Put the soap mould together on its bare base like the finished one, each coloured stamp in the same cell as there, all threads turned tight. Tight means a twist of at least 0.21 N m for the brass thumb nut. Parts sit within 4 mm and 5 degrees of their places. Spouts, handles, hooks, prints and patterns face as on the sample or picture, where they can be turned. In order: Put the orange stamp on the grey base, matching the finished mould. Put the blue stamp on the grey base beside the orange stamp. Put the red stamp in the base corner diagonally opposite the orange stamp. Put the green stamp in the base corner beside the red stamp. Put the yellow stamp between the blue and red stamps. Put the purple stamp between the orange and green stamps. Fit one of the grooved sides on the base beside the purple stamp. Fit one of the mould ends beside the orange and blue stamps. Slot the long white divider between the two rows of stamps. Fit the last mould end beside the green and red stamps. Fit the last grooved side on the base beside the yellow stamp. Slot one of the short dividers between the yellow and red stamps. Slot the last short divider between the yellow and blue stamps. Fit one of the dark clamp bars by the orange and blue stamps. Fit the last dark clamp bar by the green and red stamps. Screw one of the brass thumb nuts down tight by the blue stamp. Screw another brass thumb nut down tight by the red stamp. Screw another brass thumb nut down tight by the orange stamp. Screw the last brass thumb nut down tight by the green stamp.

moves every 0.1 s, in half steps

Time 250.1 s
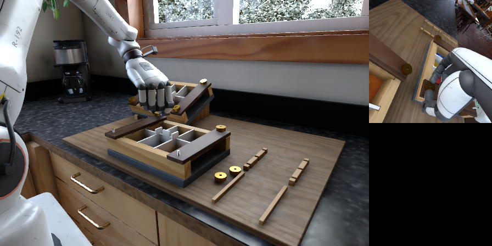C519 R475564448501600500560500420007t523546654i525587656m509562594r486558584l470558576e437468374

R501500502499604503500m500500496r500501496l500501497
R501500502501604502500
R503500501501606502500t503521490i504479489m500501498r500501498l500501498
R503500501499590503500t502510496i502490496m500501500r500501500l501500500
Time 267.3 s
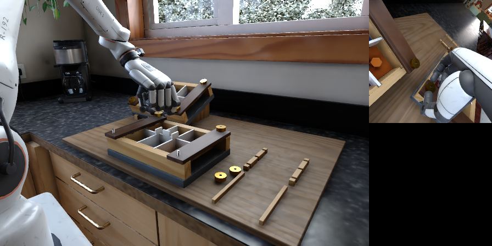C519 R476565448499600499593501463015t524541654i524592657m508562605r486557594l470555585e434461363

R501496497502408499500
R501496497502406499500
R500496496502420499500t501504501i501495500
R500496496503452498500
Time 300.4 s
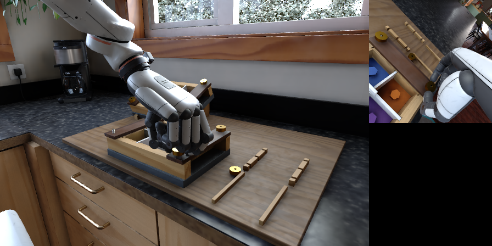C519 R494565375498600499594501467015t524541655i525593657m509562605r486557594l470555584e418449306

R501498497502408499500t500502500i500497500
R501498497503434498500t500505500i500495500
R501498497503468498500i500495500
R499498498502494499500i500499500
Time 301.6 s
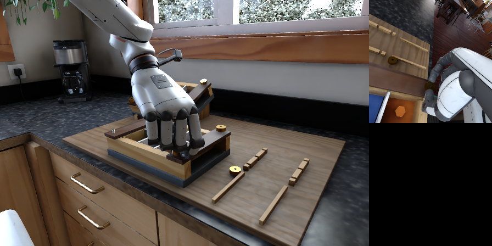C519 R493565375501600500549500413007t524547654i527587657m509562595r486557586l470558577e426451320

R500498500499598503500
R500498500499596503500m500500496r499501496l500501497
R500498500499596503500
R500498500499596503500m500501497r500501497l500501497
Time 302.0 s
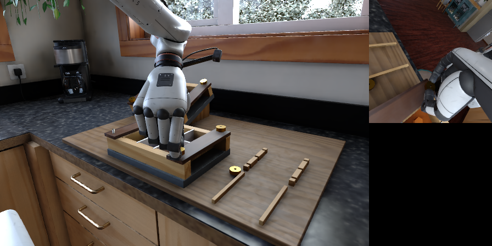C519 R493565376500600500479500402007t525547654i526587657m509562591r486558582l469559574e437456333

R500498500501598502500m500502498r500502498
R502498499501596502500
R502498499501596502500
R502498499501598502500r499502499
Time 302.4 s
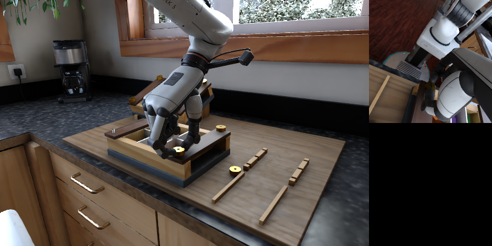C519 R494565377500600499419499441008t525547654i526587657m509564589r486560580l469559572e448460335

R501498497503592501500t503517492i503482490r500501499
R501498497504574502500t501507497i501493497
R500498496504550502500t500499500i499500500r500499500
R500498496503526501500t500499500i499501500
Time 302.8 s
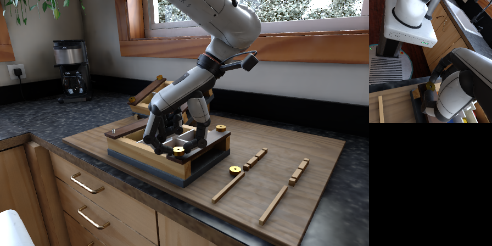C519 R494565377499600499401499486010t524544655i526588657m509564589r486560580l469559572e451460330

Rt501499500i500502500
Rt500499500i500502500
Rt501498500i500503500
hold
Rt501498500
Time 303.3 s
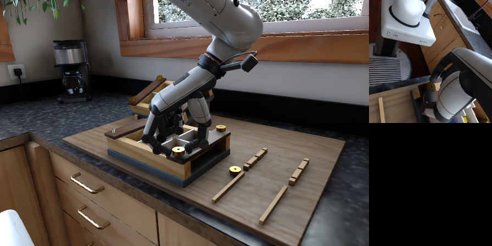C519 R494565377499600499401499487015t525542655i526591657m509564589r486560580l469559572e451459329

R499498498500494500500t500499500
R499498498500480500500t499500500m500499505r501498503l500499502
R497498499500454500500i499500499m500498510r501498509l500497507
R496500498500426500500m500497511l500498505
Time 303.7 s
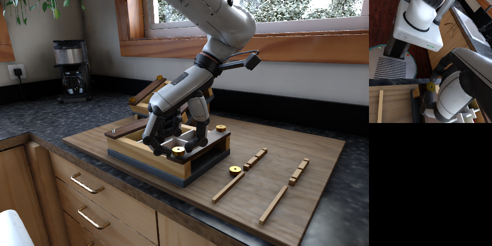C519 R494564376499600500407499464014t524542655i525592657m509562597r487558585l469557576e450460331

R496500498500406500500m500499510r500499505l501498508
R496500498499400498500r499500503l501499506
R496498498497398499500r499500503l501499506
R498498497497398499500m500501502r499500503
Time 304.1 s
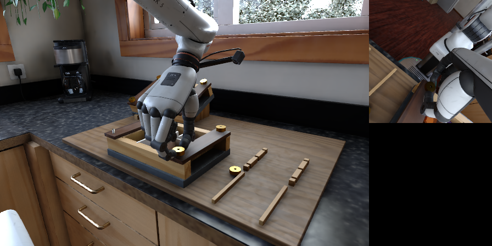C519 R493565376499600500457500410014t524542655i525592656m509562604r486558591l470556584e444459335

R500498496499398498500r500500503
R499498494499402498500r500500503
R499498494499400498500
R500498496499400498500
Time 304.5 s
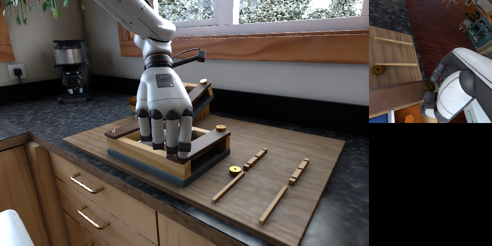C519 R493565375499600500530500404014t524542655i525592656m509562605r486557594l470555584e433454328

R501498497499400498500
R501498497501400497500
R500498496501400497500
R500496496502400499500
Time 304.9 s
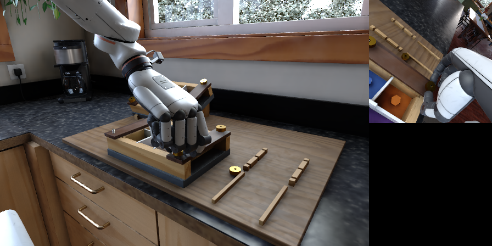C519 R494565375499600499587500451014t524542655i525592656m509562605r486557594l470555584e421450311

R501498497502416499500t500505500i500495500
R501498497503450498500
Ri500495500
R500498500502502499500t501501499i501497499
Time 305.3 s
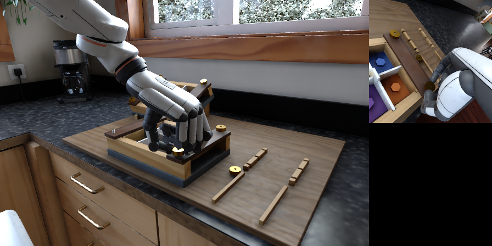C519 R494565375499600500598501480010t524545655i525590657m509562605r486557594l470555584e414449299

R500500500500528500500t501510495i502488494m500500497r500500497l501500497
R500500500500564500500t502519491i504481489m500499495r500500496l501501496
R498500501500592500500t502521490i504478488r500500496
R497498502499600498500t503522490i504479489m500500495r500500496l501501496
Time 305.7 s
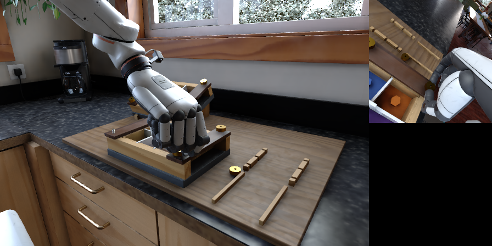C519 R494565375500600501576500435007t523546654i525587656m509561600r486557590l470556581e420449310

R498498501498600501500t504522490m500500495r500500496
R498500501498600501500r500500496l501501497
R498500501498600501500m500500496r500501496l500501497
R500500500498602501500m500500496r500501496l500501497
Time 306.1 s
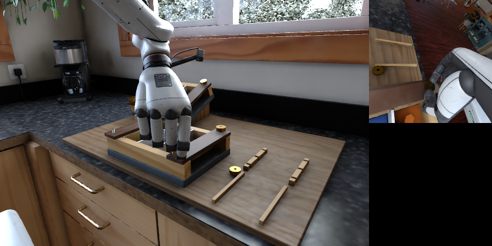C519 R493565376500600500512500401007t524546654i525587656m509562595r486558585l470558576e432454328

R500500500501602502500
R500500500501602502500m500501496r499501496l500501497
R500500500501600502500
R502500499501598502500
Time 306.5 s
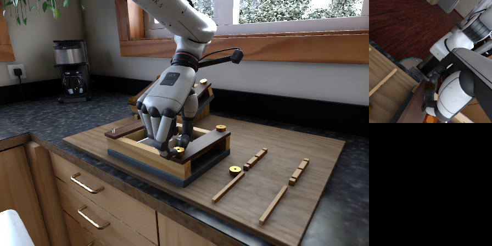C519 R493565376500600500440500420008t524546654i525587656m509563590r486559581l469559573e444459335

R502500499501600502500m500501498r500502498l500501499
R501500497501600502500
R501500497501588502500t502513495i502488495m500501500r500501500
R501498497501564502500t500501500i500499500m500499501r500499501l500499501
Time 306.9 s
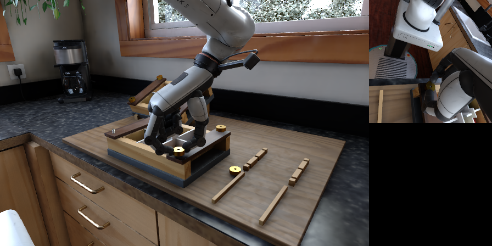C519 R494565377500600499403499476008t523546654i525587656m509564589r486560580l469560572e451460332

R498498497503538501500t500499500i500501500
Rt501498500i500501500
Rt501498499i500502499
R499500498500500500500t501498500i500503500
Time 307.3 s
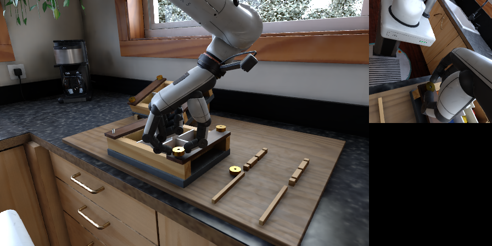C519 R494564377499600500401499487012t523543654i525589656m509563590r486559581l469559573e451459329

Rt500498500
Ri500501500
R499498498502492499500i499501500m500499505r500499503l501500502
R499498498502478499500t501500500m500499508r500496505l500499502
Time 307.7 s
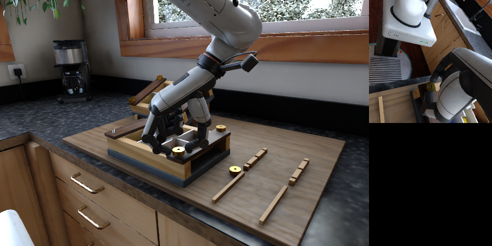C519 R494565377500600500401500483014t523541654i524591657m509562593r486558582l469559574e451459330

R498498497500456500500i500501500m500500509r500499508l502496505
R496500498500426500500m499500509r500499505l501498504
R496500498499406498500m499500507r500500504
R496500498497402499500r500500503l500500502
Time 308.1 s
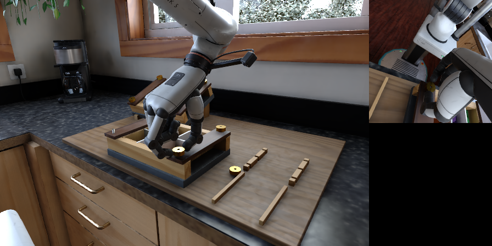C519 R493565376500600501427500432014t524542654i525592657m509561603r486556589l470556579e448460334

R498498497497400499500m500500503r500500503l500500502
R498498497497400499500r500500503l500500502
R498498497497400499500r500500503l501500502
R500498496499398498500r500501502l501500502
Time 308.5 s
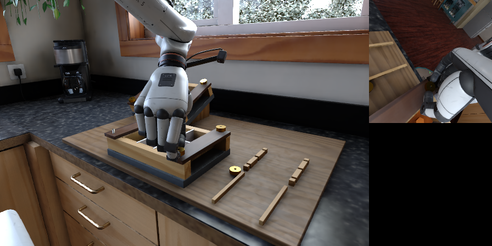C519 R493565376499600500492500400014t524542654i525592657m509561605r486556593l470556582e439457334

R500498496499398498500l500500503
R500498496499400498500l500500503
R500498496501400497500
R500496496501400497500
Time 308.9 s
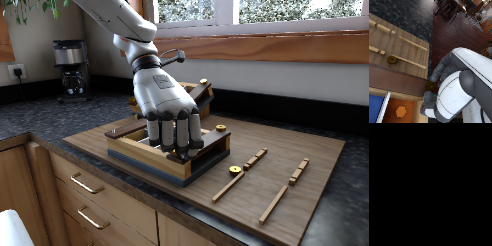C519 R494565375499600500563500423014t524542654i525592657m509561605r486557594l470556585e427451321

R501496494501400497500
R502498496502402499500
R501498497502416499500t500505500i500495500
R499498498501448497500
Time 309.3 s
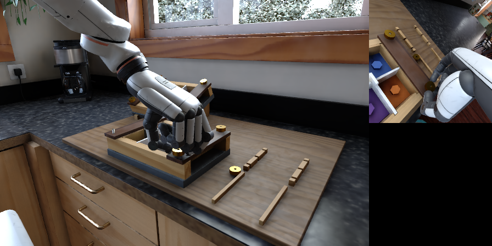C519 R494565375499600499597501477011t524544654i525591657m509561605r486557594l470556585e416449302

Ri500495500
R500500500502502499500t500500499i500496498
R499500498503528501500t501509496i502488494m500501497r499500497l501500497
R499500498502564499500t502518491i504480489m500499495r500500496
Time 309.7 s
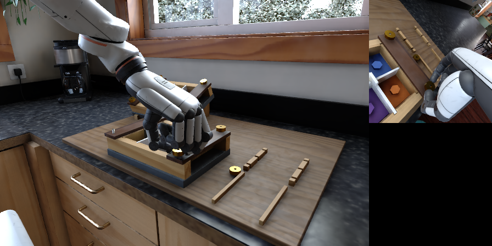C519 R494565375499600500594501467009t524545654i525589656m509562603r486557592l470556583e415449301

R498500501500592500500t503521490i505478488m500500495r500500496l501501496
R498500504498602501500t502522490i504478489m500500495r500500496l501501496
R499498503498602501500t503522490m500500495r500500496
R499500503498602501500m500500496r500500496l501501497
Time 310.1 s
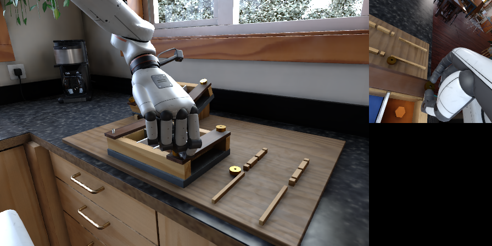C519 R493565375500600500547500412007t525546654i525588656m509561597r486557587l470557579e426451320

R499500503498602501500m500500496r500501496l500501497
R501500502498600501500m500500496r500501496l500501497
R501500502501602502500m500500496r499501496l500501497
R503500501501602502500m500501496r499501496l500501497
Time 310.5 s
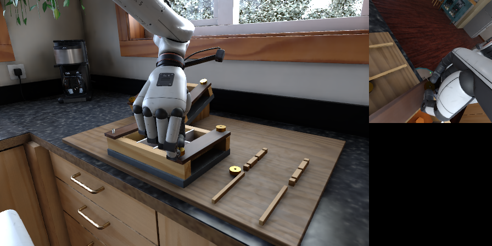C519 R493565376500600500474500403007t525546654i525588656m509561592r486558582l470558575e438457333

R503500501501600502500
R502500499501602502500m500502498r500502498l500501498
R503500498501600502500
R503500498501602502500
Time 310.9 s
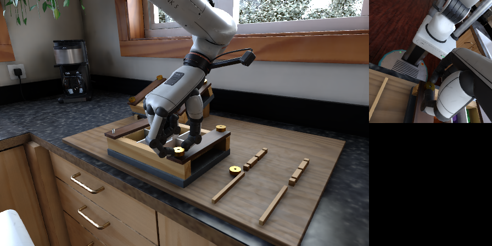C519 R494565377500600499415500448008t525546654i525588656m509563589r486560580l469560573e448460335

R502500496501588502500t501512495i503487494
R501500494503564501500t500501500i500498500m500499500r500499500l500500501
R500500496503536501500t500499500i500501500
R500498496503516501500t500498500i499501500
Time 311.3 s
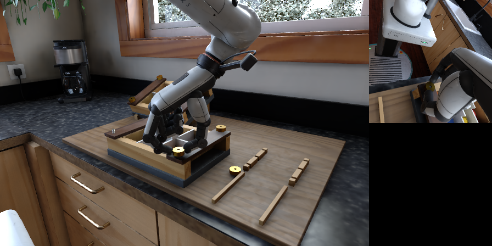C519 R494565377499600499401499486011t525544654i525589657m509563589r486559580l469560573e451460330

Rt501499500i500502500
Rt501498500i500502500
R499500498i500502499
hold
hold
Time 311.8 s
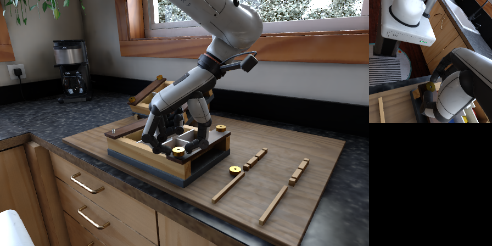C519 R494565377499600499401499487014t525542654i525591656m509563589r486559580l468560573e451459329

R499498498500486500500
R498498497500468500500
R496498498500440500500m500499506r500499503l501498503
R496500498500414500500m500499508r500497504l501498505
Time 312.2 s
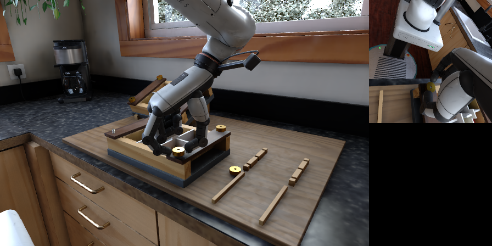C519 R494564376499600500407499463014t525542654i525592656m509562590r486558581l469559574e450460332

R497500499499404498500t499500500m500498510r500499508l501497507
R498500497497400499500m500500509r500499505l501498506
R498498497497400499500m500501507r500499504l500500504
R498498497499398498500m500501505r500500503l500500502
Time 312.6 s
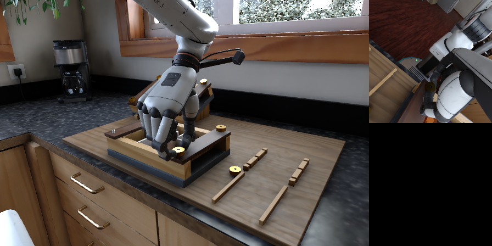C519 R493565376499600501456500410014t525541654i525592656m509561603r486556588l469556581e443459335

R497498495499398498500r500500503l500500502
R499498494499398498500r500500503
R500498496499398498500r500500503l501500502
R500496496499402498500l501499501
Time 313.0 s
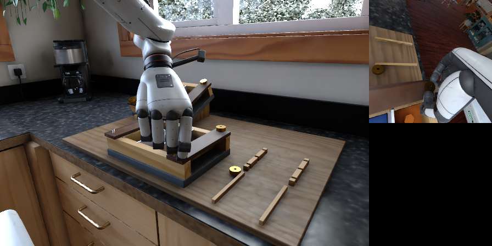C519 R493565375499600500530501405014t525542654i525592656m509561605r486556592l469556584e431453327

R501496497499402498500r499501502l501499501
R502498496501400497500
R502498496501400497500
R500498496502402499500t500502500i500498500
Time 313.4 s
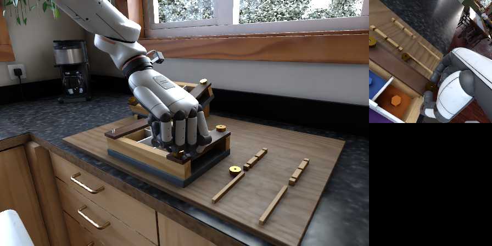C519 R494565375499600499587500451014t525542654i525592656m509561605r486557594l470555585e420449309

R498498497502432499500t500505500i500495500
R499498498503468498500
R502498499502494499500i500501500
R500500500502512499500t500500499i501497498
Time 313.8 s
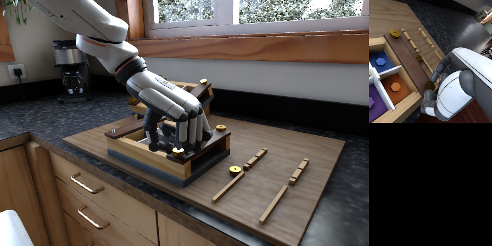C519 R494565375499600499598501480009t525545655i525590657m509561605r486557594l470555585e414449299

R500500500502546499500t501509496i502488495m500501497r500501497l500501497
R500500500500580500500t502516492i503481491m500500495r500500496l501500496
R498500501498598501500t503521490i504479489r500500496l501501496
R497500502498602501500m500500495r500500496l501501496
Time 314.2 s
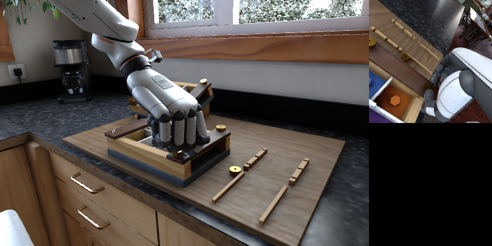C519 R494565375500600500577500436007t524546654i525587656m509562601r486557590l470556581e422450312

R499500503498602501500t503522490i504479490m500500496r500500496l501501496
R499500503498600501500m500500496r500501496
R501502502501600502500i503479489m500500496r500501496l500501497
R501502502501602502500m500500496r500501496l500501497
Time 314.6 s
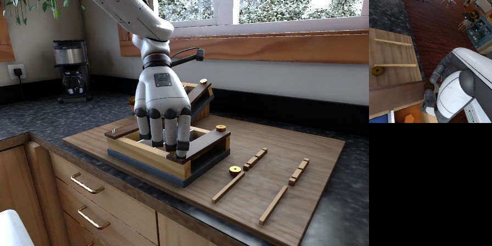C519 R493564376501600500511500401007t524546654i525587656m509562596r486557585l470557577e434454330

R501502502499600503500m500500496r500501496l500501497
R501502502499600503500m500501496r500501497l500501497
R502502499501602502500
R502502499503602501500t504522489m500502498r499502498l500501498
